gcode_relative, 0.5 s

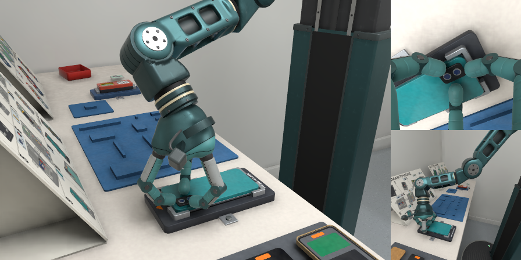R 503 108 29, 5 0 -100, 27 -96 1, 27, tips 0 -22 136, 18 10 136, -20 12 136. Base. Camera 807 496 369, -59 -70 -40, -76 65 0

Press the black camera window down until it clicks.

G91 G1 X-0.6 Y-0.2 Z26.2 A0.0 B0.0 C0.0 S16.4
M100 (thumb) 0.0 6.4 0.2
M100 (index) -4.9 -2.1 0.3
M100 (middle) 6.0 -3.4 -0.2
